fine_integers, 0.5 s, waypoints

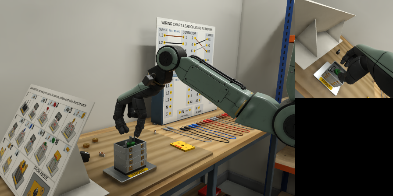R 430 288 156, -1 2 -100, 84 54 1, 32, tips 19 31 148, 31 82 150, 9 82 149, -13 48 79. Base. Camera -262 517 399, 91 -37 -19, -38 -93 2
42992,28754,15585,-14911,-27441,-281,3202,1941,3062,14836,3051,8194,14956,861,8154,14939,-1336,4842,7931,0,0,0

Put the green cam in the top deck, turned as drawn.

42968,28692,16006,-9878,-29675,-100,3253,1955,3025,14836,3049,8218,14955,865,8177,14937,-1333,4842,7942,-22,0,-3
